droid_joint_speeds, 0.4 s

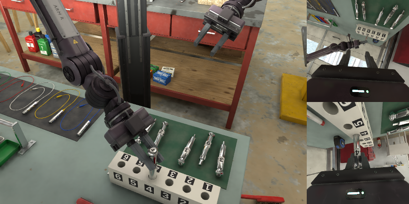R joints 65 19 -121 50 12 -1 96, 700 -72 136, 68 47 -56, -57 82 0, 19. L joints -13 20 12 115 -69 -14 43, 446 137 285, 50 -72 -48, 69 66 -28, 45. Torso joints 930. Camera 1043 -153 602, -76 17 -63, 22 98 0

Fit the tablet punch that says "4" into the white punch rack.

[-0.07, -0.05, 0.01, -0.11, 0.03, 0.04, -0.01, 1.00, 0.00, 0.00, 0.00, 0.00, 0.00, 0.00, 0.00, 0.59, 0.000]
